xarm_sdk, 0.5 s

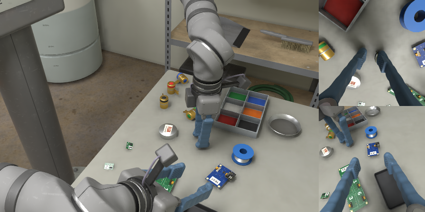R 695 -78 94, 12 84 -53, 99 -14 0, 54. L 618 103 20, 0 0 -100, 67 -75 0, 24. Camera 878 -421 613, -46 61 -65, 80 59 -1
right.set_servo_cartesian([695.3, -78.0, 94.0, 179.9, -58.1, 81.7])
right.set_gripper_position(367)
left.set_servo_cartesian([618.0, 103.1, 19.8, -179.9, -0.1, 41.8])
left.set_gripper_position(163)

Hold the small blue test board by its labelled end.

left.set_servo_cartesian([633.7, 85.4, 22.5, -179.9, -0.2, 41.8])
